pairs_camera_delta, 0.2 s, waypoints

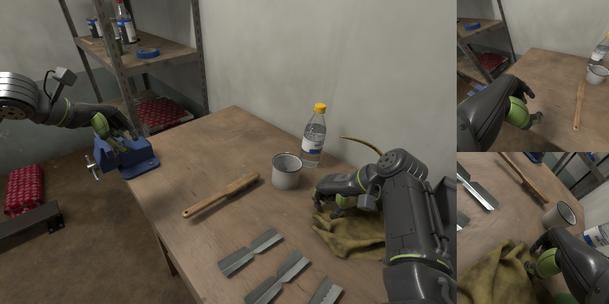R 259 157 631, 5 81 59, -71 -39 59, 10, tips 15 29 124, 15 64 125, 6 44 74, -10 40 66, -22 39 59. L -239 -24 574, 55 71 44, -13 59 -80, 20, tips 15 -22 124, 15 -71 125, 6 -43 75, -10 -40 66, -21 -39 60. Camera 529, -4 -80 -60

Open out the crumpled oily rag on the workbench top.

R: position x=+0 y=+0 z=+1 grip=+1 thumb thumb_x=+0 thumb_y=-1 thumb_z=+0 index index_x=+0 index_y=+1 index_z=+0 middle middle_x=+0 middle_y=+0 middle_z=+0 ring ring_x=+0 ring_y=+0 ring_z=+0 little little_x=+0 little_y=+0 little_z=+0 | L: position x=+0 y=+0 z=+0 thumb thumb_x=+0 thumb_y=+0 thumb_z=+0 index index_x=+1 index_y=+0 index_z=+0 middle middle_x=+0 middle_y=+0 middle_z=+0 ring ring_x=+0 ring_y=+0 ring_z=-1 little little_x=+1 little_y=+0 little_z=+0
